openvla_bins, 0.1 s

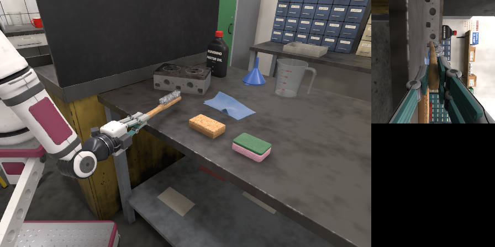R -143 -10 758, 48 -43 76, 2 -87 -50, 13. Camera 1281, 1 -86 -50

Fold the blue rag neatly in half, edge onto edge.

129 125 127 128 128 128 16
